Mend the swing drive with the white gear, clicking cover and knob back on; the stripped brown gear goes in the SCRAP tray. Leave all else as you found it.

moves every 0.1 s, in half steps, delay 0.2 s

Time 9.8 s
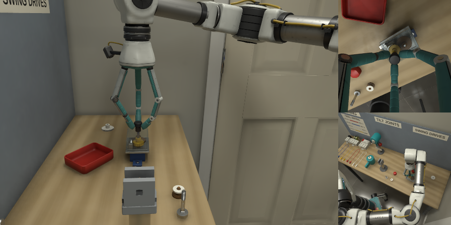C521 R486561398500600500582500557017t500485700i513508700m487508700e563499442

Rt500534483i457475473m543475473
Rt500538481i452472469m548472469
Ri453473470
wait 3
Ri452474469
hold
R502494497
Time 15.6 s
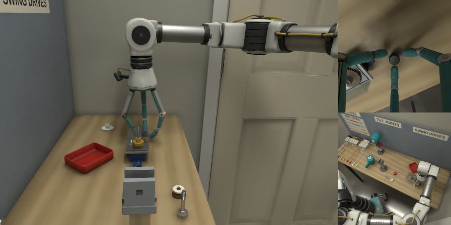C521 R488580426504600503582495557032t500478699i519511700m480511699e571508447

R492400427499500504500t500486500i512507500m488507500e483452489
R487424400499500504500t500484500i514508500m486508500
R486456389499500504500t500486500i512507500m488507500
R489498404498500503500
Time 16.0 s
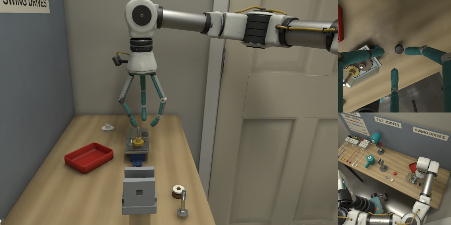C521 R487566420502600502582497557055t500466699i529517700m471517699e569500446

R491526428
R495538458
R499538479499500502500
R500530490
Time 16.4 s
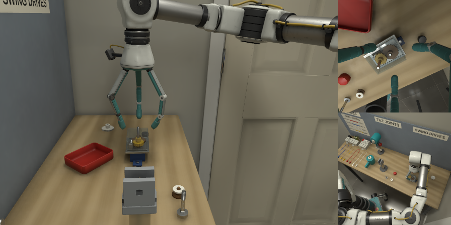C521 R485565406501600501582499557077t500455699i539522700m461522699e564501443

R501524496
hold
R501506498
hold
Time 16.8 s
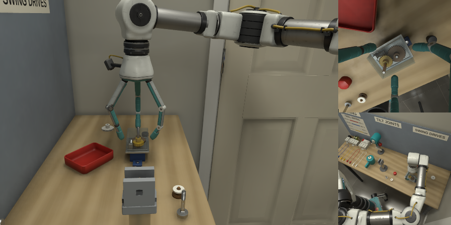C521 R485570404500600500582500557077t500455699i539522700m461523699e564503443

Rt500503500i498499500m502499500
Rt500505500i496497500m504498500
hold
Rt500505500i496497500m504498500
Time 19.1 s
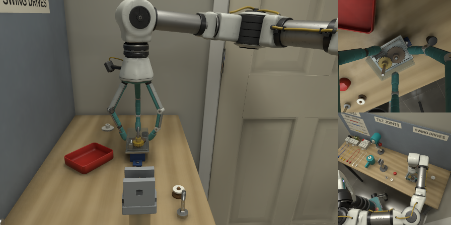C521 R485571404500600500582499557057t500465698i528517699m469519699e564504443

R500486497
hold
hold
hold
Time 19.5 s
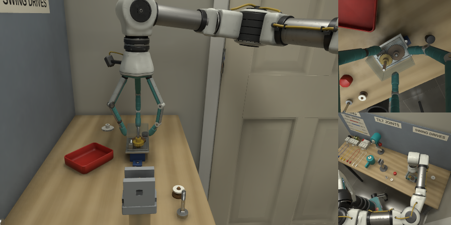C521 R485567404500600500582500557056t500465698i528517699m469519699e564502443

hold
R501480496t500520496i473486492m526481492
R501460496t500518497i476487493m523483493
R501434496t500516497i478488494m521484493
R499420494t500515497i480489494m520485494
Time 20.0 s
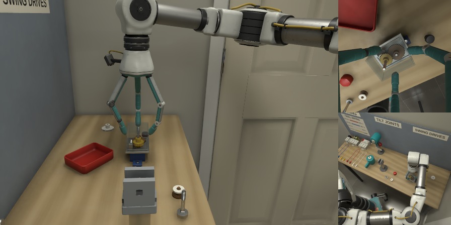C521 R485565404500600500582500557057t500465698i528517699m469519699e564501443

R495422483t500515497i481490495m520486494
R488438467t500514498i482490496m519487495
R475464439i483490496
R461488415i484490496m519488495
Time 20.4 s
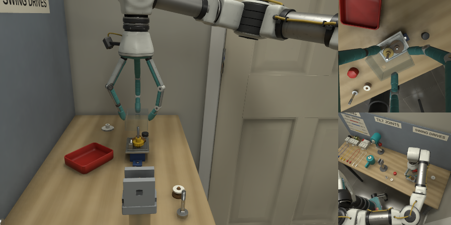C521 R484554403500600500582500557057t500464699i527517699m468518699e563496442

R453510396
R449522385
R448534382
R448544382
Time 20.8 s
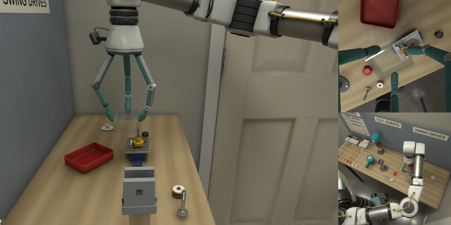C521 R478554389500600500582500557057t500464699i528517699m468518699e553495433

R452558390500502500500
R456570401
R464578420
R475580439
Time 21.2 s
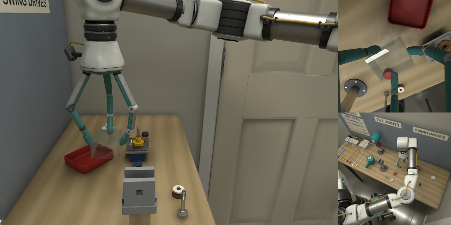C521 R470562372501600501582499557057t500464699i528517699m468518699e542498422

R484574462
R493564477t500513498i485491496
R497548488
R499536494m518489495
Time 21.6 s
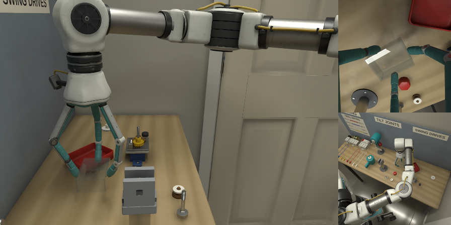C521 R467574364501600500582499557057t500464699i528517699m468518699e538505416

R500526497
R500518497t500510498i488493497m514492497
Rt500503499i496498499m505497499
Rt500499500i500501500m499500500
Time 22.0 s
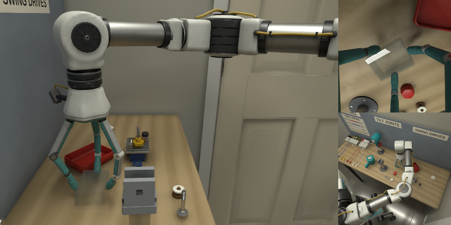C521 R466579364500600500582499557058t500463699i528516699m468518699e538507416

Rt500499500i501501500m499500500
Rt500498500i501501500m498501500
Rt500498500i502501500
Rt500495500i506503500m495503500
Rt500494500i509505500
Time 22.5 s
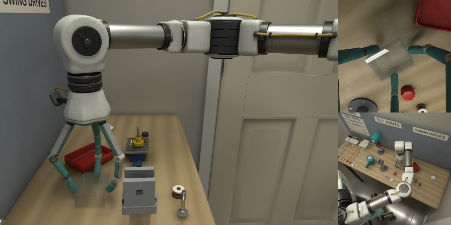C521 R466580364500600500582500557063t500460699i530518699m466520699e538508416

Rt500496500
Ri504502500
hold
hold
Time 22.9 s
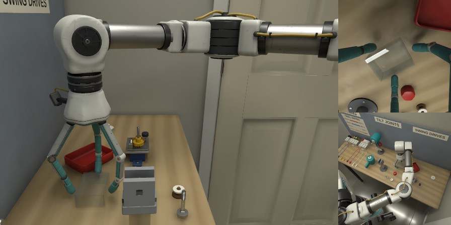C521 R466580364500600500582500557076t500455699i539523699m461522699e538508416

hold
hold
R501500498
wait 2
R500490497
R501476498
R505454504
R510434513t500503500i498498500m502499500
R521420535t500505500i496497500m504497500
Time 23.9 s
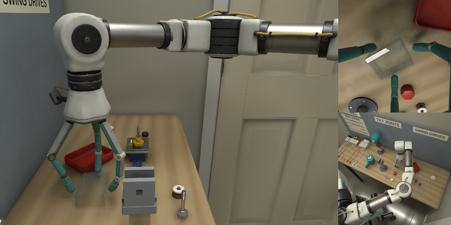C521 R467577364500600500582500557076t500455699i539523699m461522699e538506416

R533412555t500507500i494496500m506496500
R544414573i496498500m504498500
R551418584t500506500i494497500m506497500
R556430593
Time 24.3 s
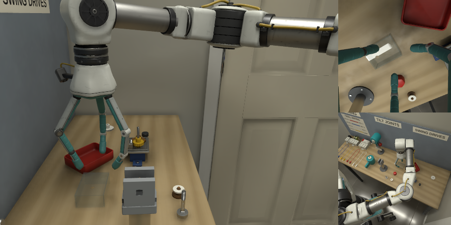C521 R469567369500600500583500557065t500461699i534519699m466519699e541502420

R558440597t500506500i494497500m506497500
R559462599500498500500t500510500i491495500m509495500
R558486595t500502500i497498499m503498499
R548520577t500505499i492495498m508495498
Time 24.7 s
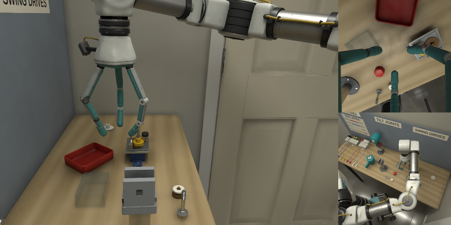C521 R479555386500600500582500557048t500470699i526515699m474515699e553496434

R537550560t500502500i497498500m502498500
R523564536t500509501i493496501m507496501
R512566517t500501500i499499500m501499500
R506556505t500505499i492496498m508496498
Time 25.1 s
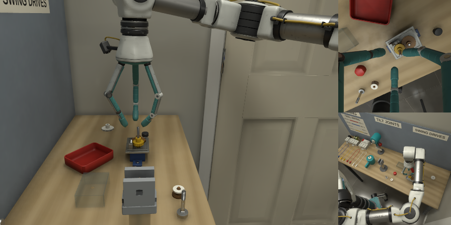C521 R485561397500600500582500557034t500476699i520511699m479512699e562499441

R503544500t500503500i498499500m502499500
R501532498t500503500i498499500m502499500
R500524497t500505499i495497499m505497499
Rt500499501i502501501m499501501
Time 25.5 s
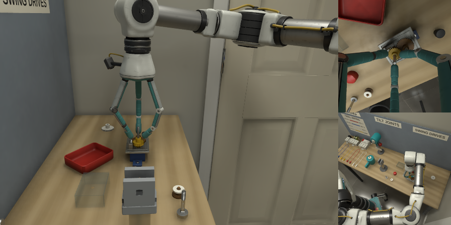C521 R486569398500600500582500557024t500480699i515509699m484509699e563503442

Rt500502500i497498500m503498500
Rt500499501i503502502m497502502
Rt500501501i499500501m501500501
Rt500503501i497498501m503498501
Rt500504500
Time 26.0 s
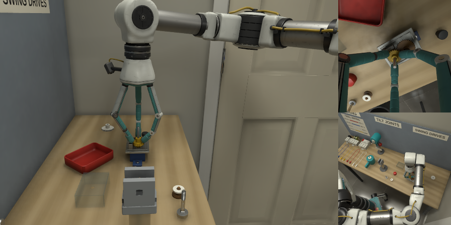C521 R486570398500600500582500557021t500482699i514508699m485508699e563504442

Rt500505500i495497500m505497500
Rt500505500i495497500m505497500
Rt500505500i499499500m505497500
Rt500505500m500500499
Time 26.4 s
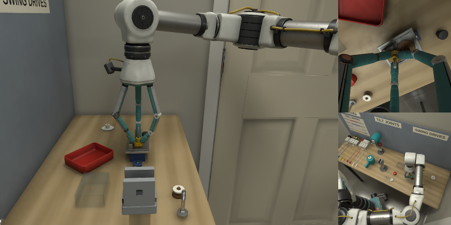C521 R486571398500600500582500557012t500487699i510506700m489506700e563504442

Rt500504498i493497497m506497497
Rt500506497i488494495m510494495
Rt500505498i489494496
Rm510494497
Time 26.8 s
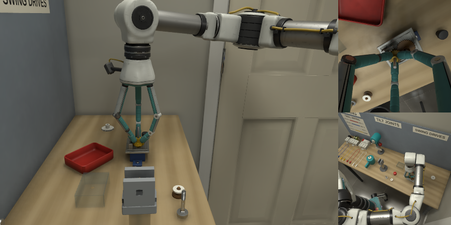C521 R486571398500600500582500557009t500489699i510506700m490506699e563504442

Ri491495497m509495497
Rt500505498i491496497
hold
hold
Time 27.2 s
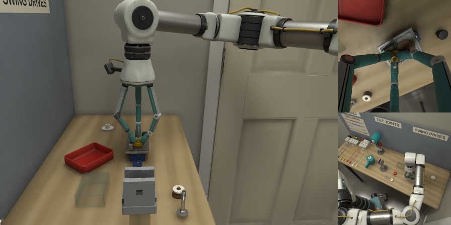C521 R486571398500600500582500557009t500489699i509505700m490505700e563504442

R500484497
R500470497
R500448497
R501432496
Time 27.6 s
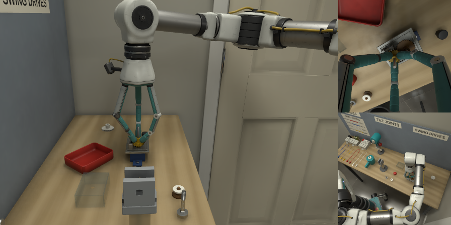C521 R486569398500600500582500557009t500489699i509505700m490505700e563504442

R500422497
R501422498
R498436506
R492454517
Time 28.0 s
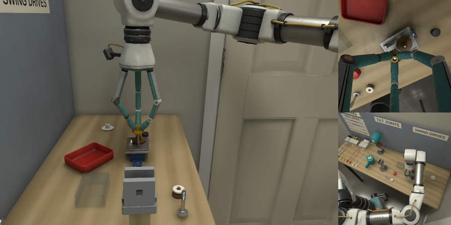C521 R486560398500600500582500557009t500489699i509505700m490505700e563500442

R481486533
R473512550
R462540567
R458558579
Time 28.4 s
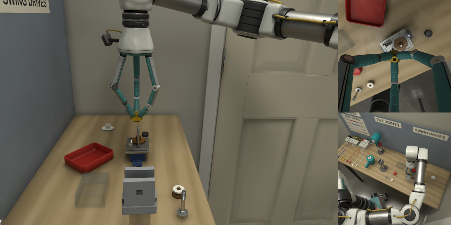C521 R484554402500600500582500557009t500489699i509505700m490505700e562496441

R455568585
R457572583
R461574571
R471570556
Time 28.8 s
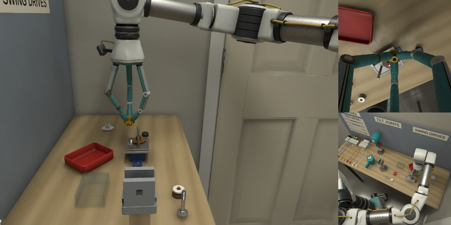C521 R477563414500600499582500557009t500489699i509505700m490505700e562500441

R480564535
R488554521
R495544509
R499532502i490497497m510496497
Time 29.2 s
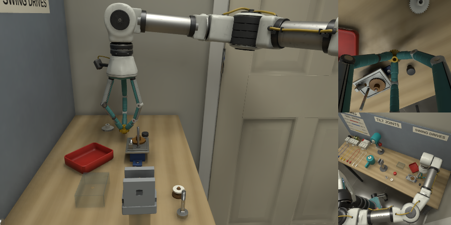C521 R473574423500600500582500557009t500489699i509505700m490505700e560505440

R500522500
R501516498t500504499i493497498m507497498
Rt500501500i498498499m503499499
Rt500499500i501500500m499500500
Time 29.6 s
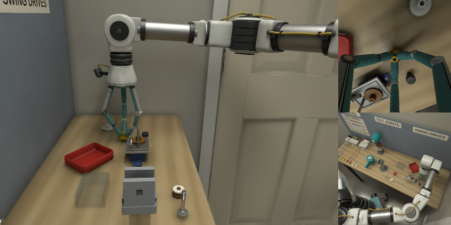C521 R472579424500600500582500557009t500489699i509506700m490506700e560508440

Rt500499500i501500500
Rt500498500i502501500m498501500
Rt500498500i502501500m498501500
Rt500494500i506504500m494504500
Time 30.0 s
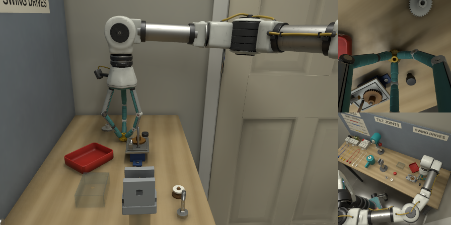C521 R472580424500600500582500557012t500487699i511506700m489506700e560508440

Rt500495500i507504500m493504500
Ri507504500m494504500
Ri501501500m499501500
hold
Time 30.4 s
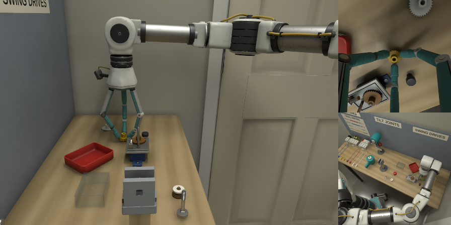C521 R472581424500600500582500557026t500482699i517510700m483510700e560508440

Ri498499500
R500498497m501499500
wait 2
R501488496
R502476494
R510456485
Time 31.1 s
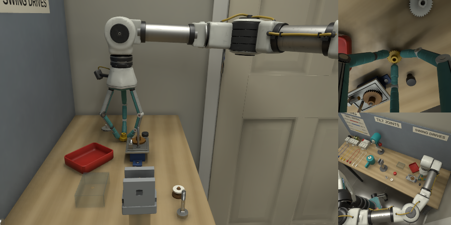C521 R472581424500600500582500557024t500482699i516510699m484509700e560508440

R520442472
R537438447
R549440426
R557450415
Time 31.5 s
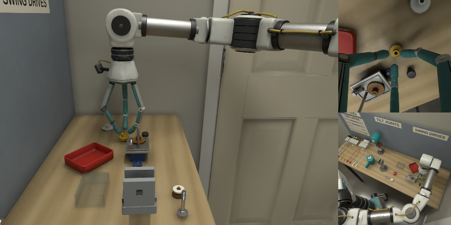C521 R474575422500600500582500557024t500482699i516510699m484509700e561506441

R555462418
R545484434
R534504451
R521520468e505508504
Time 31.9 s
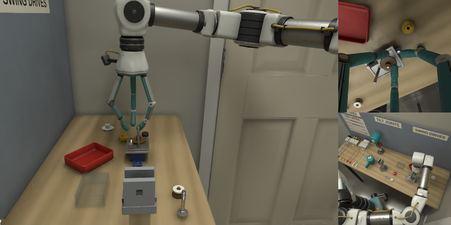C521 R482567410499600500582500557024t500482699i516510699m484509700e564503443

R511528483
R505526491
R502522497
hold
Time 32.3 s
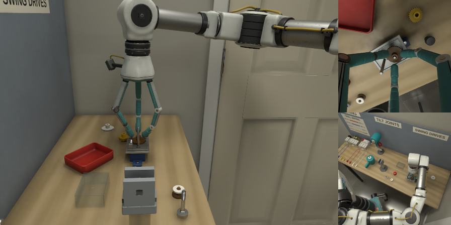C521 R485570405500600500582500557024t500482699i516510699m484509700e565504444

hold
hold
Rt500502500i498498500m503499500
Rt500505500i496497500m504498500
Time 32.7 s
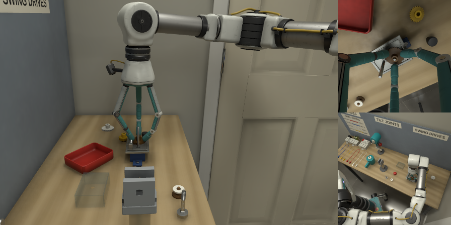C521 R485573405500600500582500557024t500482699i516510699m484509700e565505444

R500498497i496497500m504498500
Rt500505500i496498500m504497500
Rt500505500i496498500m504497500
Rt500505500i496498500m504497500
Rt500501500i499500500m501500500
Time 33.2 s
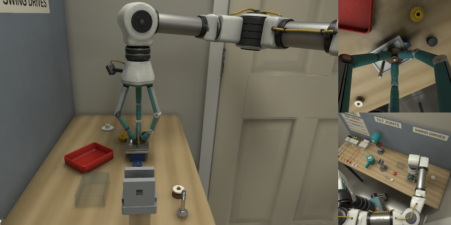C521 R485573405500600500582500557012t500488699i511506700m489506700e565505444

Rt500504498i494497497m507496497
Rt500506497i492495496m509495496
hold
hold
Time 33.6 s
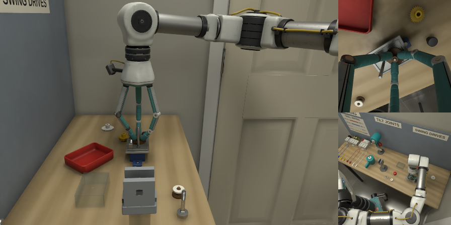C521 R485573405500600500582500557009t500489699i510506699m490506700e565505444

R501472496
R500446497
R498412496
R494394495
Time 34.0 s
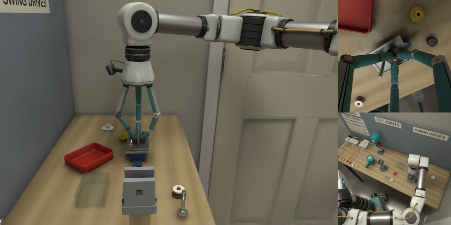C521 R485571405500600500582500557009t500490699i510505699m490506699e565504444

R482384491
R464386484
R439414474
R417450467
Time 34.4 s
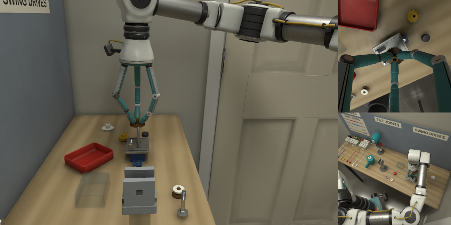C521 R484556405500600500582500557009t500490699i510505699m490506699e563496441

R400496461
R393534461
R398564462t500505499i493497498m508495497
R409582466
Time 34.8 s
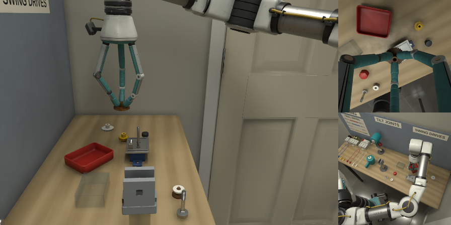C521 R473548401500600500582500557009t500490699i510505699m490506699e554492434

R430588472
R452584480
R473572486
R488556493
